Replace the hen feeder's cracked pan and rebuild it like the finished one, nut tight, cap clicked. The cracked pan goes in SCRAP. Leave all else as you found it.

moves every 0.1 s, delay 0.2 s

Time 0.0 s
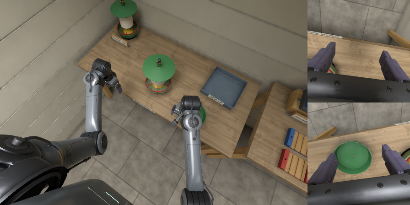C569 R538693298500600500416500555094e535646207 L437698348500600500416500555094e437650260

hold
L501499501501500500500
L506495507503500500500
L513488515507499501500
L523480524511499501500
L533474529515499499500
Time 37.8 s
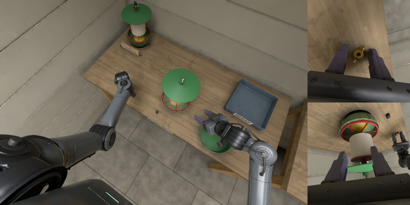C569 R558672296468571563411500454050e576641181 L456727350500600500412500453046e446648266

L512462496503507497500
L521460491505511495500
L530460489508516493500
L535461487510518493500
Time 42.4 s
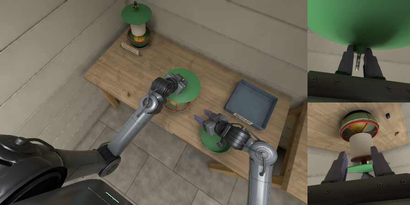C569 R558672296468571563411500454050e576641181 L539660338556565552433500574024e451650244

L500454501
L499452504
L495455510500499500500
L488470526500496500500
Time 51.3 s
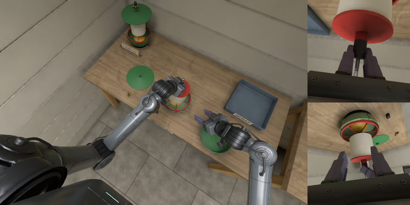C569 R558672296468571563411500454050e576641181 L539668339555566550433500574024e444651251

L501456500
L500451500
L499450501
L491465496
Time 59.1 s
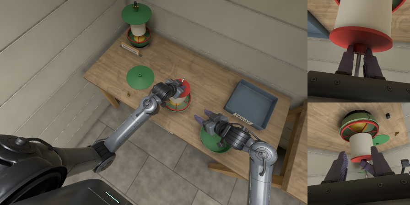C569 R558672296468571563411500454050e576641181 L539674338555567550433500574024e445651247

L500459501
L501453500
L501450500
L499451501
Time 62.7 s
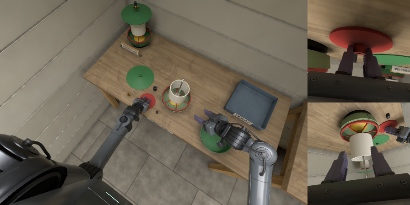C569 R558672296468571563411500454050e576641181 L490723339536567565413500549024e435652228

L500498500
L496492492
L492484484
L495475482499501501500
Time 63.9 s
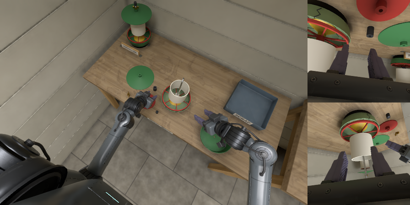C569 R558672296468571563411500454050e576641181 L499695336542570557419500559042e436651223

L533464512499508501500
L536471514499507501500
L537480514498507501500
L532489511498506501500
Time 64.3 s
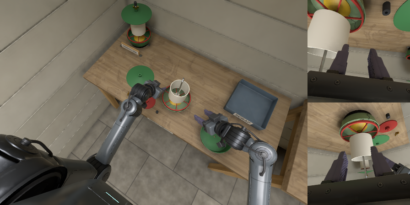C569 R558672296468571563411500454050e576641181 L513677341547573551427500568042e443652235

L524495508499504500500
L512499504500502500500
hold
L500500500
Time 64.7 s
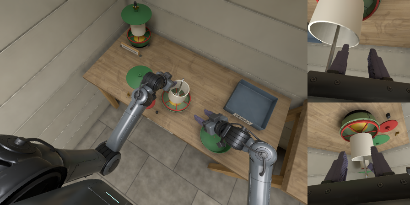C569 R558672296468571563411500454050e576641181 L526671345550574545433500574042e452650246

hold
hold
hold
L502509502
L504517504
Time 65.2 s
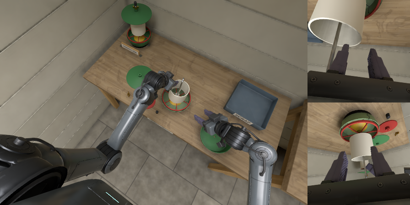C569 R558672296468571563411500454050e576641181 L527671346550574545433500574042e452650247

L504519504
L504516504
L503514503
L503511503
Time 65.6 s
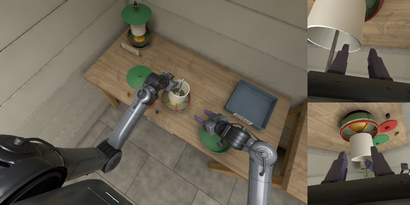C569 R558672296468571563411500454050e576641181 L529677347550574545433500574042e452650247

L502506502
hold
hold
L499500500500500500460
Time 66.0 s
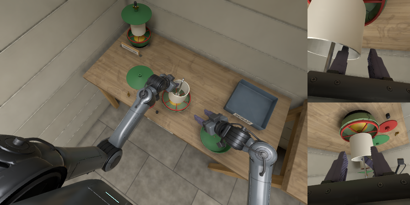C569 R558672296468571563411500454050e576641181 L530682348550574545433500574042e453649249

L500501500500500500460
L500500500500500500460
hold
L500500500
L500501500500500500468
hold
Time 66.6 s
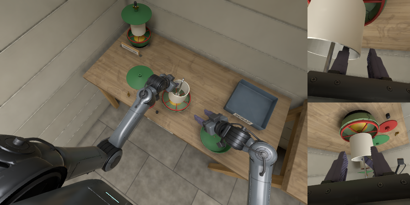C569 R558672296468571563411500454050e576641181 L530682348550574545433500574032e453649249

hold
L500497500
L500486499
L500471500
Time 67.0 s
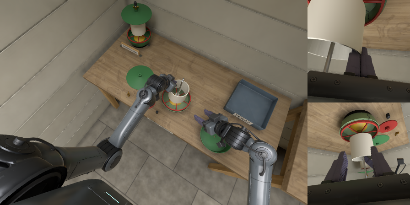C569 R558672296468571563411500454050e576641181 L530682348550574545433500574006e453649249

L500459500
L501452501
L501450501
L500449501
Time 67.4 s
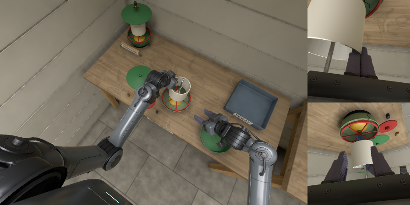C569 R558672296468571563411500454050e576641181 L530671348550574545433500574006e454649250

L500450500
L500450500
L500450501
L501449501
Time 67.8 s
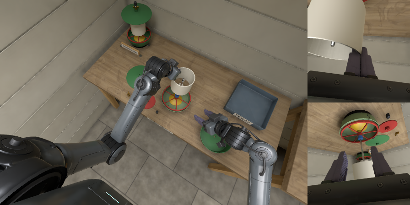C569 R558672296468571563411500454050e576641181 L530649348550574545433500574006e457647255

L501450503
L502454508
L504473525500497500500
L506495542500495500500
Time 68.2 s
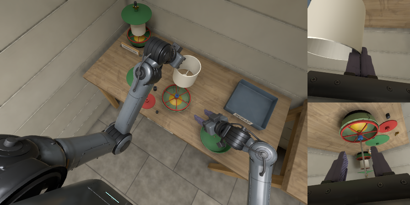C569 R558672296468571563411500454050e576641181 L530627349550574545433500574006e464642265

L501519544500495500500
L494536536500495499500
L488548525500495499500
L485552518500495500500
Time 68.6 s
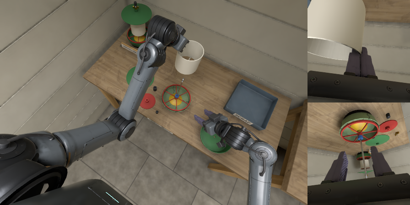C569 R558672296468571563411500454050e576641181 L532623363547575547429500570006e467636276

L484553516500495500500
L483552515500495500500
L483552515500496500500
L483553515500496500500
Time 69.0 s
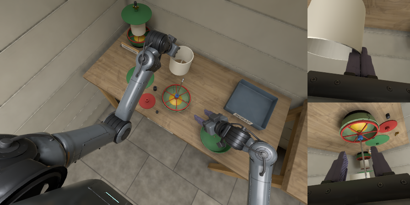C569 R558672296468571563411500454050e576641181 L526644373543575551424500565006e462640273

L484552515500495500500e494504495
L484551515500495500500
L485551515500495500500
L484551515500496500500
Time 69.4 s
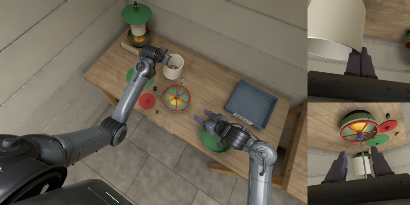C569 R558672296468571563411500454050e576641181 L519667380540575553420500559006e458643271

L485550513500496500500
L489547510500497499500
L494541506500498499500
L497533502
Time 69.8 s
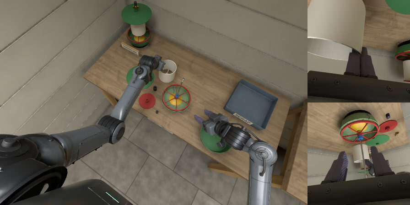C569 R558672296468571563411500454050e576641181 L512690387536575556416500554006e456642273

L499522500
L500513500500500500500
L500506500
hold
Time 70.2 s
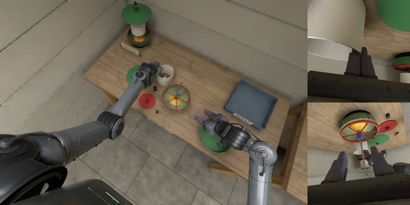C569 R558672296468571563411500454050e576641181 L510704388535574557415500552006e455641277

hold
L500501500500500500540
hold
hold
hold
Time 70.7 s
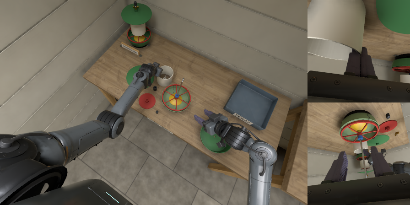C569 R558672296468571563411500454050e576641181 L510706388535574557415500552006e455641277

hold
hold
hold
hold
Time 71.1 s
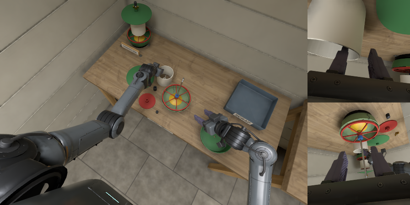C569 R558672296468571563411500454050e576641181 L510706388535574557415500552046e455640278

L499493497
L497482494
L498477484500501500500
L502478472501503499500
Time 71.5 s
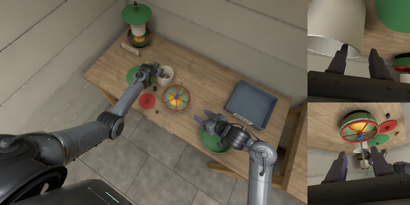C569 R558672296468571563411500454050e576641181 L510704388535574557415500552046e455641277

L506485460501505499500
L511494452501507499500
L513499448502507498500
L514501448502507498500
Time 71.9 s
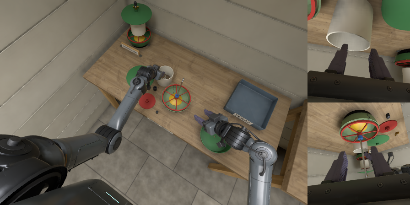C569 R558672296468571563411500454050e576641181 L511696374539573556418500557046e452647264

L515501448502508498500e495506457
L518500450503508498500e488504464
L523501454503507498500e483503474
L528502459502507498500e489501482
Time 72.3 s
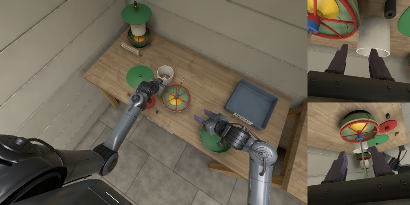C569 R558672296468571563411500454050e576641181 L517696351547570553425501566046e449651244

L529502468502507498500e499500487
L526501478502505499500
L517501487501503499500
L507500495
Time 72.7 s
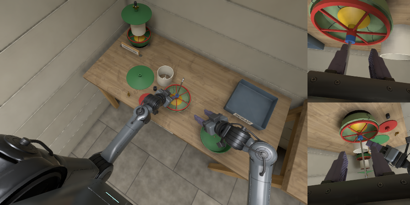C569 R558672296468571563411500454050e576641181 L529696334554567550432500573046e444651235

hold
hold
hold
hold
hold
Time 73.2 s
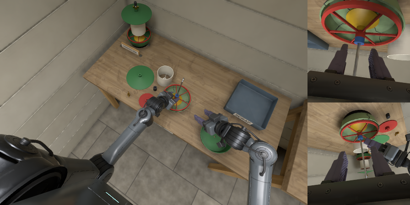C569 R558672296468571563411500454050e576641181 L532696332556567550433500574046e445651234

L500499501
hold
L500500501
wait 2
L506506505
L511512510
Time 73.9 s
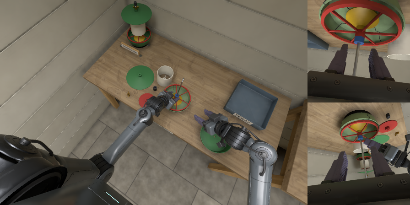C569 R558672296468571563411500454050e576641181 L532696332556567550433500574046e445651234

L513513512
L511511510
L509510508
L507509506
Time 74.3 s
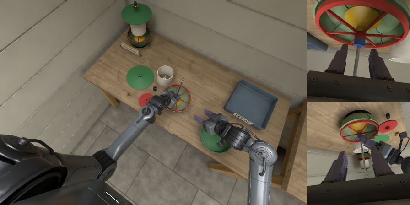C569 R558672296468571563411500454050e576641181 L536700336556567550433500574046e448651239

L505504504
hold
hold
hold
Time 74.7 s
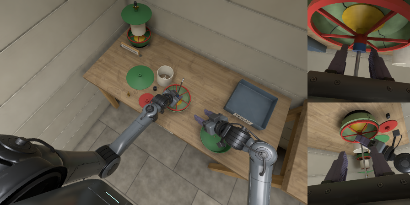C569 R558672296468571563411500454050e576641181 L539704339555567550433500574046e451650243

hold
L500500500500500501460
L500500500500500501460
L500500500500500500460
hold
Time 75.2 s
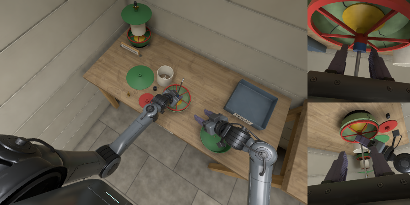C569 R558672296468571563411500454050e576641181 L539704339555567550433500574046e451650243

L499500500500500500467
L500500500
L500498500
L500487500
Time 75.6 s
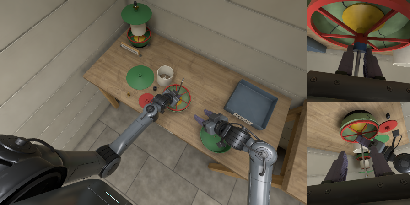C569 R558672296468571563411500454050e576641181 L539704339555567550433500574024e451650243

L500474500
L500462500
L500455501e492502504
L501453501e492502508
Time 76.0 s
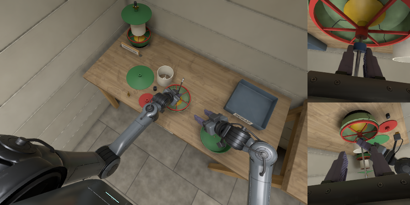C569 R558672296468571563411500454050e576641181 L539698339555567550433500574024e451650242

L500453501e498500507
L501452500
L501452500
L500452501
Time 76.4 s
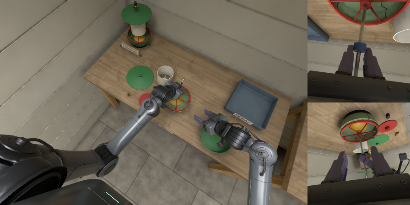C569 R558672296468571563411500454050e576641181 L539678339555567550433500574024e449651244

L500452501
L500452501
L500455499
L495469491
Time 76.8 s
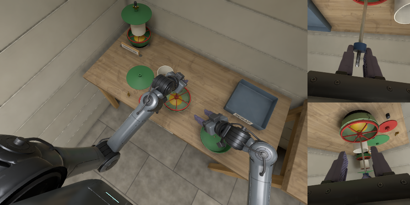C569 R558672296468571563411500454050e576641181 L539656339555567550433500574023e451650249

L488488482
L483513474500501500500
L482532471
L483542472
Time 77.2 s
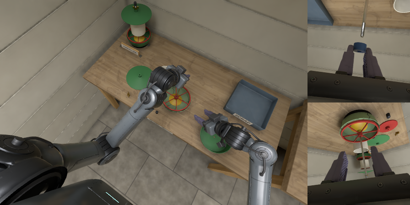C569 R558672296468571563411500454050e576641181 L536643335555567550433500574023e448650253

L484546476500501500500
L487548480
L490549482
L490550484500501500500e485497473
